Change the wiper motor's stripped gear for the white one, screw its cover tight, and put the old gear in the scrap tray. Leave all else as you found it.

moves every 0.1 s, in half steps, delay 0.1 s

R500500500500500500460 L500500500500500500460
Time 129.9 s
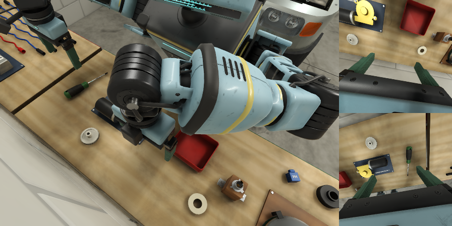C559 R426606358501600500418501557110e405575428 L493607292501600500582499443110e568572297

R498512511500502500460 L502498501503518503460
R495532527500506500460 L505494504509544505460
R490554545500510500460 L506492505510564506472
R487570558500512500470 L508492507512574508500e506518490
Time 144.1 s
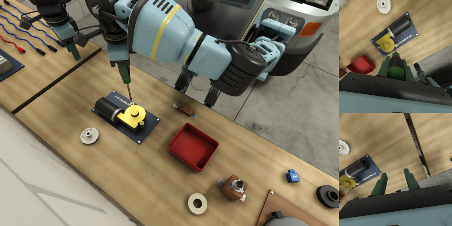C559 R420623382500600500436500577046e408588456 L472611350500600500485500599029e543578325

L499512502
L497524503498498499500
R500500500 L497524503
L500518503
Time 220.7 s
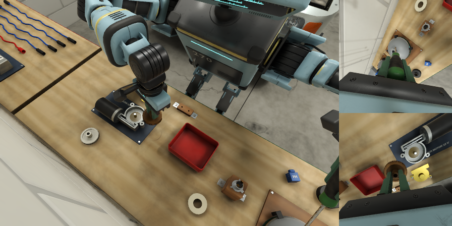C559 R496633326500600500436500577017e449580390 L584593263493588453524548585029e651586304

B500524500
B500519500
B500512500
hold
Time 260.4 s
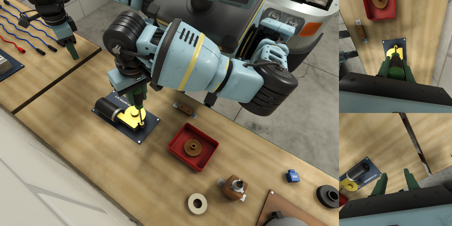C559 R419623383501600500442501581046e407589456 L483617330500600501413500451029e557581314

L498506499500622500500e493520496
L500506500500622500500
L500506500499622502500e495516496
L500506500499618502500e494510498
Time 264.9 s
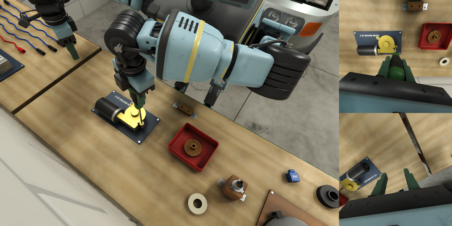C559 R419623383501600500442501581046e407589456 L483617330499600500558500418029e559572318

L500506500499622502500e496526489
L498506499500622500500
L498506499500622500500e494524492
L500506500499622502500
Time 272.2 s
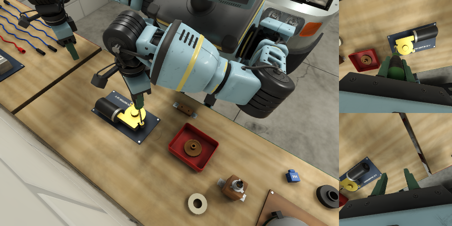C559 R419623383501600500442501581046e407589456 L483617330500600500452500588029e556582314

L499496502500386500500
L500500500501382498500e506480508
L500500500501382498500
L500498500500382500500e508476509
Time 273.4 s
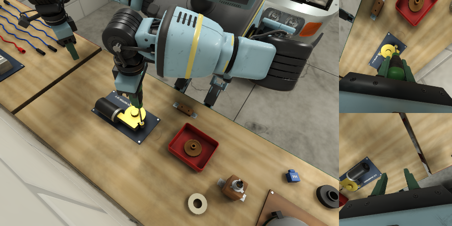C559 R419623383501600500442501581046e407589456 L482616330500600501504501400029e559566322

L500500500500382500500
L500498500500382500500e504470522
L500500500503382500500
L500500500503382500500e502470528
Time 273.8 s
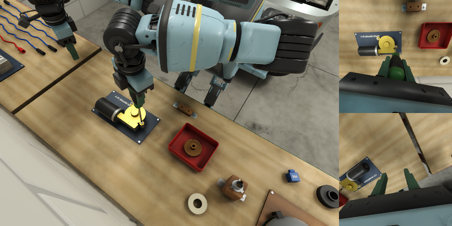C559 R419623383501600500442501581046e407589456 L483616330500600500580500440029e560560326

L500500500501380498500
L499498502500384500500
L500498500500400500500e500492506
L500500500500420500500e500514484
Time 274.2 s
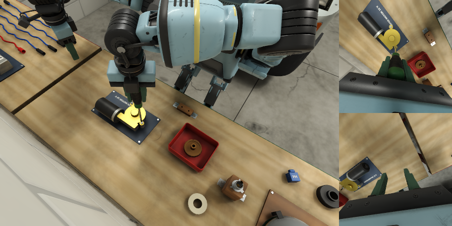C559 R419623383501600500442501581046e407589456 L482616330499600501599501513029e560555331

L501508498500454500500e501522477
L501514498500484500500e500518482
L500510500
hold
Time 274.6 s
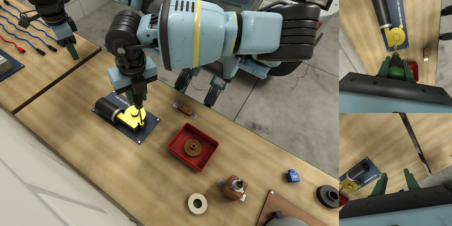C559 R419623382501600500442500581046e407589456 L483618330500600500587501549029e560558327

hold
hold
L499506502502550501500e498540466
L499506502502600501500
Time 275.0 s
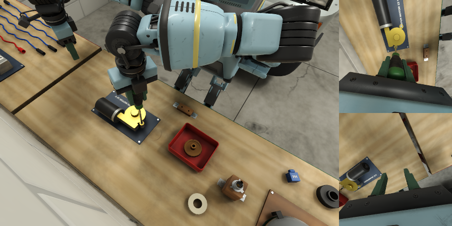C559 R419623383501600500442501581046e407589456 L483618330499600499589501546029e560559327

L498506499502618501500
L498506499500620500500e496534478
L498506499500622500500
L500506500500622500500e496528483
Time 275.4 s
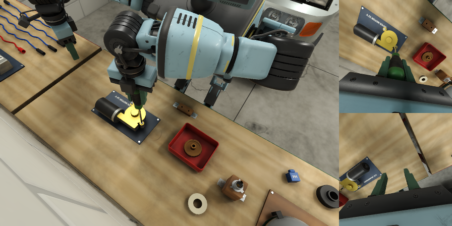C559 R419623383500600500442501581046e407589456 L483618330500600500592500462029e559568320

L500506500500620503500
L500506500500620503500e496526486
L498506499500622500500
L498506499500622500500e494526489
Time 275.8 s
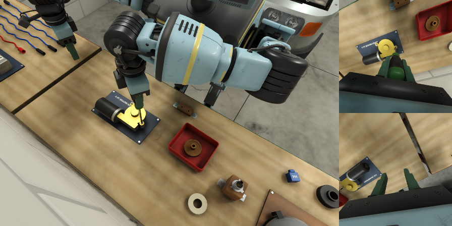C559 R419623383500600500442500581046e407589456 L483618330500600500528500404029e559573317

L500506500499622502500
L500506500499622502500e498522490
L500506500500622500500
L498506499500622500500e492522493
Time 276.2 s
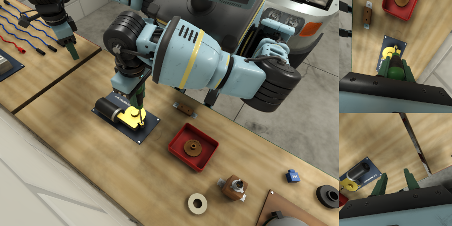C559 R419623383500600500442501581046e407589456 L483618330500600500443500418029e557578315

L500506500500622500500
L500506500499622502500e495520493
L500506500499624502500
L500506500500618500500e497518495
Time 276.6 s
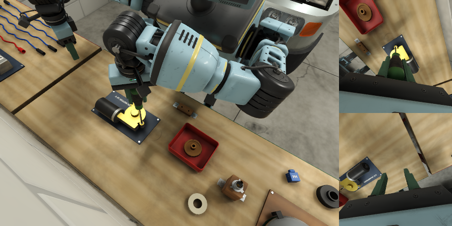C559 R419623383500600500442501581046e407589456 L483618330500600500400500492029e556582314

L500506500500592500500
L500506500500562500500
L500506500500548500500
L500506500500546500500
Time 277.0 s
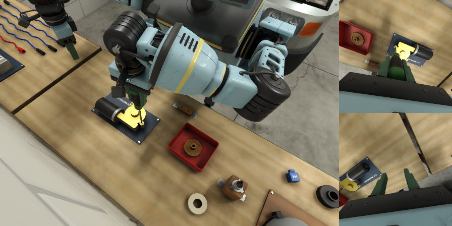C559 R419623383500600500442501581046e407589456 L483618330499600500412500547029e555585313

L500506500500546500500
L500500500500498500500
hold
hold
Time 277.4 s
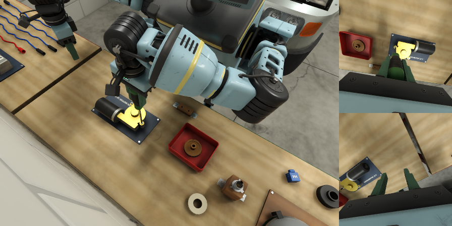C559 R419623383501600500442501581046e407589456 L483618330499600500417499556029e555587313

hold
hold
L500494500e502486504
L500490500501498498500e502478507
L500482500e503476508
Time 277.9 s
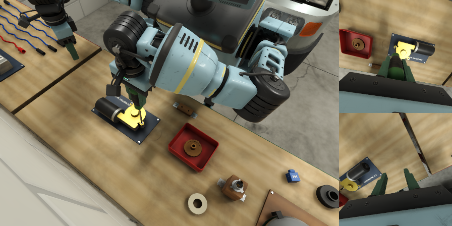C559 R419623383501600500442501581046e407589456 L483617330499600500417499555029e555586313

L500482500e502482507
L500486500499500502500e502486504
hold
hold
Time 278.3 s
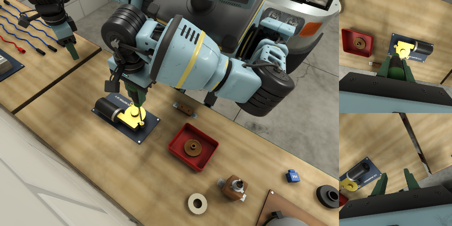C559 R419623383501600500442501581046e407589456 L483614330499600500416500555029e556582314

hold
L497492503500476500500
L495484509500446500500e498480511
L492486515500418500500e498468517
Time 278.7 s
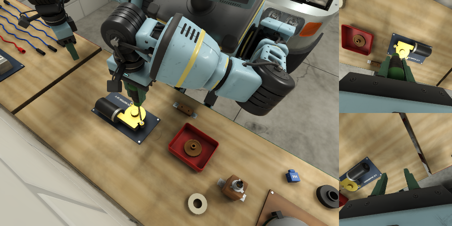C559 R419623382501600500442500581046e407589456 L482613330499600500410499544029e556581315

L490494520503396500500e498468517
L490498520503386500500e495472517
L488500519501384498500e495476517
L488500519501384498500e494476519
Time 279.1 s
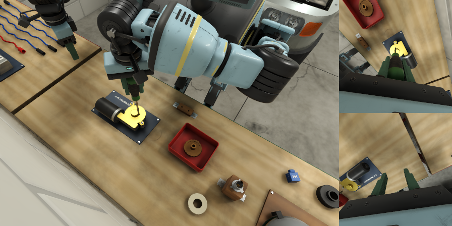C559 R419623383501600500442501581046e407589456 L480612334499600500405499468029e555574318

L490498520500384500500e493474520
L490500520502384501500e496474520
L490500520503384500500e494474522
L490498520503384500500e493474523
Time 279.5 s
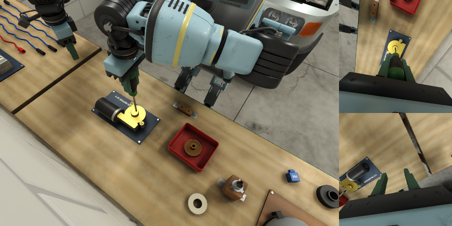C559 R419623383501600500442500581046e407589456 L478612338499600500463500407029e554569323

L488498519501384498500e493472526
L488500519500384500500e495472527
L490500520500384500500e495472530
L491498519503384500500e495472530
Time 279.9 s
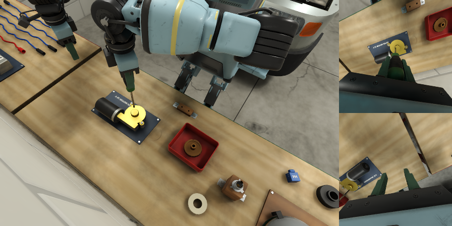C559 R419623383501600500442500581046e407589456 L476612343500600500548500412029e552563328

L488498519503384500500e494472532
L490498518503392500500e492480527
L491500516500400500500e491496513
L491500516500402500500e488514495
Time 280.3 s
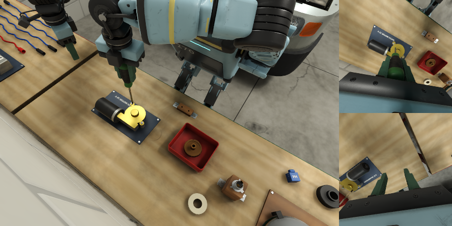C559 R419623383501600500442500581046e407589456 L474612347500600501597500476029e551557335

L491500516501402498500e483528483
L494504513501418498500e483532480
L495510509500442500500e489526485
L498510506500468500500e495516490
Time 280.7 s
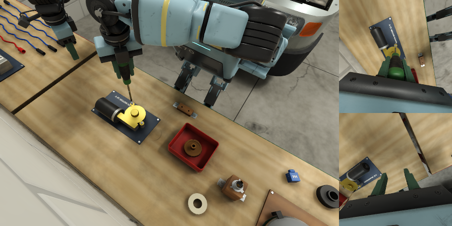C559 R419623382501600500442501581046e407589456 L472612350500600500592500540029e548562332

L500504503500488500500
L500500500500496500500
hold
hold
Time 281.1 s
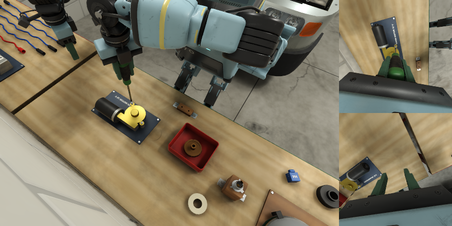C559 R419623383501600500442501581046e407589456 L472613350500600500587500549029e547564331

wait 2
L502506501502500501500
L502516501e502518483
L501520498502500501500e499524480
L501518498e498520485
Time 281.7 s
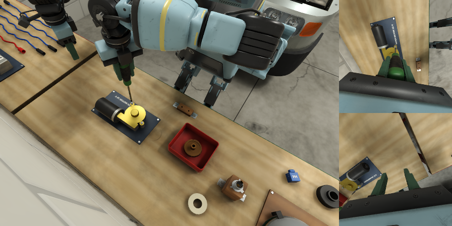C559 R419623383501600500442501581046e407589456 L472615351499600501587500549029e547566330

L500510500
L500506500501500498500
hold
hold
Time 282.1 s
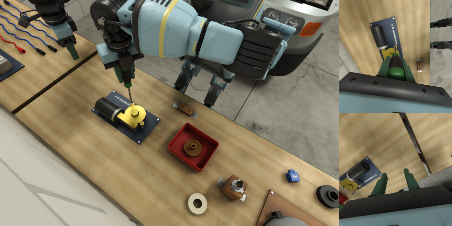C559 R419623383500600500442501581046e407589456 L472617350499600501588501548029e547568328

hold
L499508502500548500500
L499508502498598499500
L499508502498618499500e489526491
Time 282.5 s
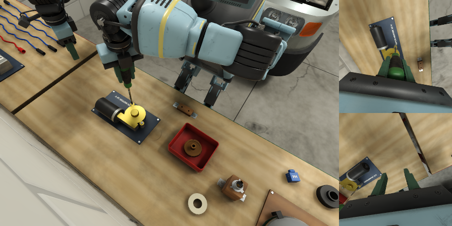C559 R419623383501600500442501581046e407589456 L472617350499600501593501536029e546570327

L500508500500620500500e492524491
L502508501500620500500e491528489
L500508500500620500500e491530489
L500508500500620500500e492526491
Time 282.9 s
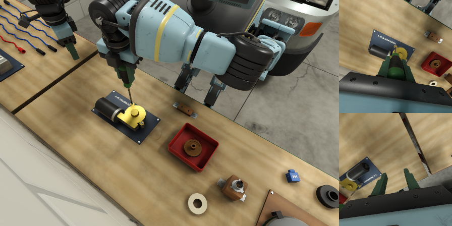C559 R419623383500600500442501581046e407589456 L472617351500600500581500441029e544576325

L500508500501620498500e490524494
L500508500500622500500e492522493
L502508501500622500500
L502508501500620500500
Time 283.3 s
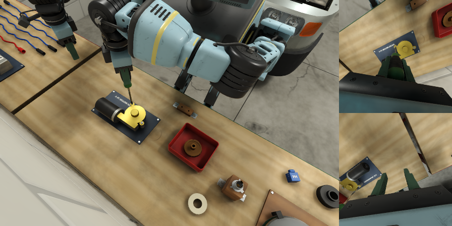C559 R419623383500600500442501581046e407589456 L472617350500600500516500401029e543579324

L500508500500620497500e493522496
L501508498500620497500e493520496
L501508498501620498500e494522495
L501508498500620500500e497518495
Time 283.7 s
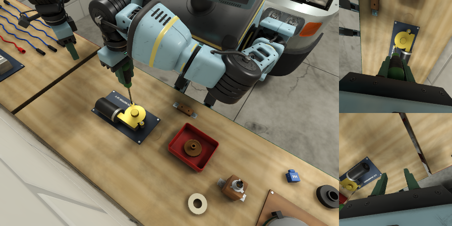C559 R419623383501600500442501581046e407589456 L472617350500600499433499426029e541583323

L500508500498622499500e494518498
L500508500498622499500e491522498
L500508500498620499500e490520499
L500508500498620499500e493518499
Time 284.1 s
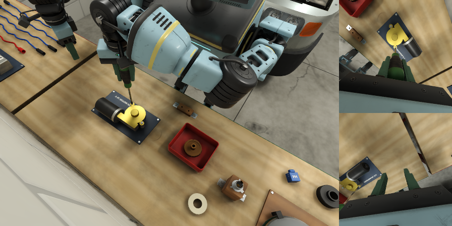C559 R419623383500600500442501581046e407589456 L472617350499600499400499506029e540587322

L500508500498620499500e497518497
L500508500498620499500e496514499
L501508498498612499500e496512499
L501508498500572497500
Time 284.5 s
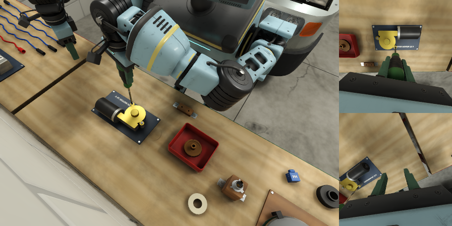C559 R419623383500600500442501581046e407589456 L472617350498600500442499581029e539590322

hold
hold
hold
L500500500
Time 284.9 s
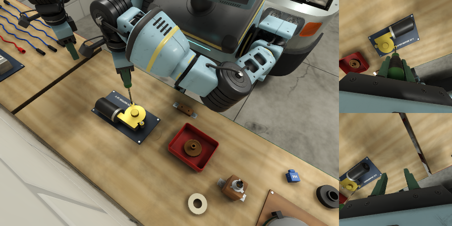C559 R419623383500600500442501581046e407589456 L472617350498600500470499595029e539591322

L497492500501492498500e503476505
L499490502501450498500e513456506
L502492501501406498500e514460505
L503498500501386498500e510472504
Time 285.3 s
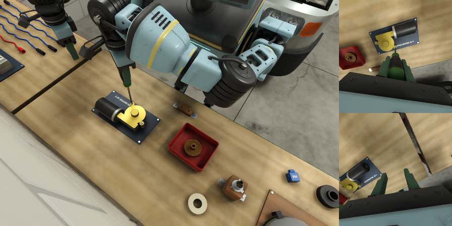C559 R419623383501600500442501581046e407589456 L471616350499600500446499584029e540586323

L501500498500382500500
L500500500500382500500
L500500500501382498500e506480505
L502500501501382498500
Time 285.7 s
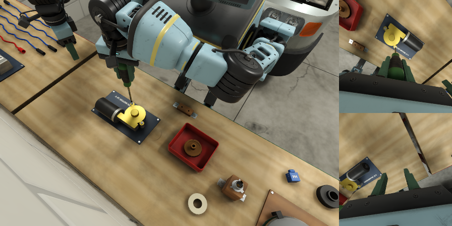C559 R419623383501600500442500581046e407589456 L472616350499600500401499512029e542582323

L502498501500380500500e508476507
L502498501501380498500
L500498500501382498500e508476509
L500500500501382498500
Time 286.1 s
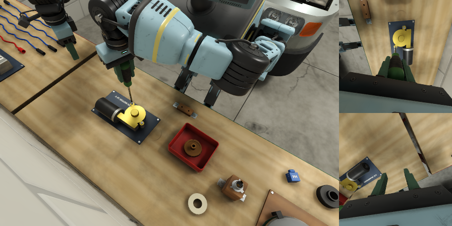C559 R419623383501600500442501581046e407589456 L472616351500600500428500430029e543577325

L499500502500380500500e508476509
L499500502500380500500
L499500502500382500500e508474512
L500500500501382498500
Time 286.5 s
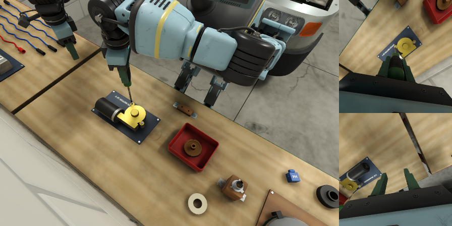C559 R419623383501600500442501581046e407589456 L472616351500600499521499402029e545570328

L500498500503382500500e508472515
L499498502502382501500
L499498502500380500500e507472519
L500500500501380498500
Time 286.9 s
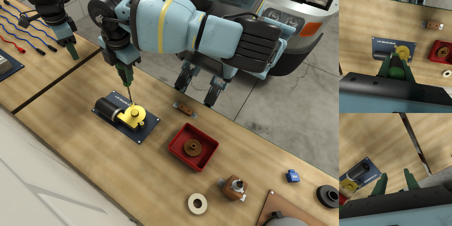C559 R419623383501600500442500581046e407589456 L472616351500600500583500445029e546566330

L500500500501384498500
L500500500501400498500e503496503
L500500500500420500500e499510492
L500508497500454500500
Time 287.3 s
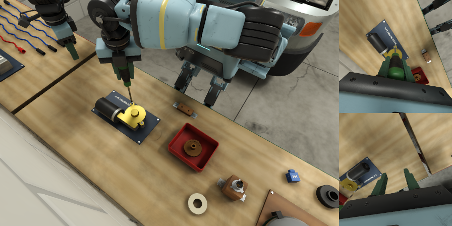C559 R419623383501600500442501581046e407589456 L472616351500600501598499522029e547563333

L500512500500492500500
L500510500500548500500
L502506501500594500500
L500506500500616500500e495528482
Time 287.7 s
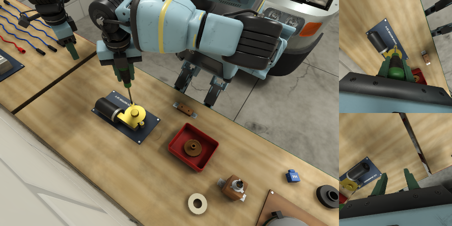C559 R419623383500600500442501581046e407589456 L472617351500600500600500500029e546567330

L500506500500620500500
L500506500500622500500
L500506500500622500500e495528485
L500506500500622500500
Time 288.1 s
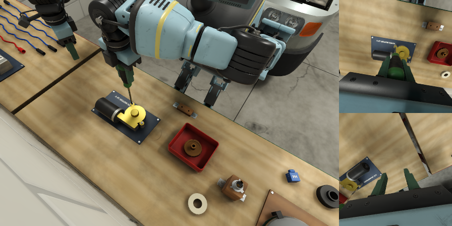C559 R419623383500600500442501581046e407589456 L472617351500600499571499429029e545571327

L500506500500622500500e495526488
L500506500500620500500
L501506498500620500500e494526489
L501506498500622500500
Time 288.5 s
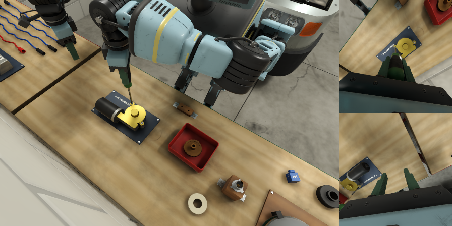C559 R419623383501600500442501581046e407589456 L472617351500600499490499401029e543576325

L500506500500622500500e494524492
L498506499501622498500
L498506499501620498500e494520495
L500506500500620500500
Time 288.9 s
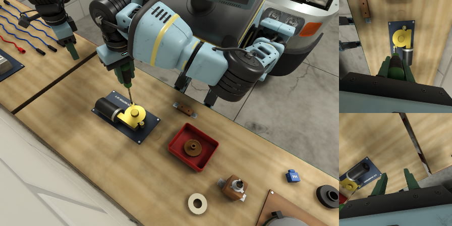C559 R419623383501600500442501581046e407589456 L472617350500600499416499446029e542581323

L500506500500622500500
L500506500500622500500e494522495
L498508499500622500500
L500508500500622500500e495518496
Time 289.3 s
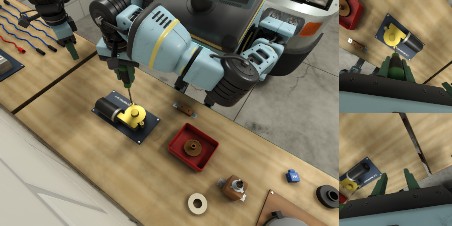C559 R419623383500600500442501581046e407589456 L472617350499600500409499542029e541586322

L499506502500618500500e496512499
L499506502500604500500e504488501
L499506502500584500500e512466505
L499506502500548500500e512470505
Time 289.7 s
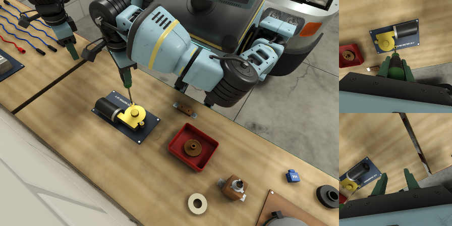C559 R419623383501600500442501581046e407589456 L472617350499600500457499590029e541585322

L499506502501518498500
hold
hold
L500498500502500501500
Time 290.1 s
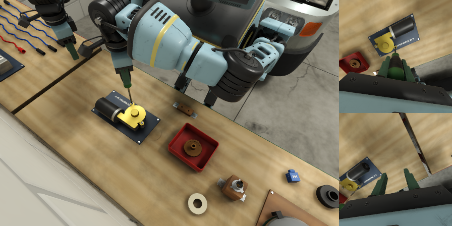C559 R419623383501600500442501581046e407589456 L471617350499600500470500595029e542581323

L502492501502492501500
L502490501500450500500
L502494501500406500500e509478505
L502498501500386500500
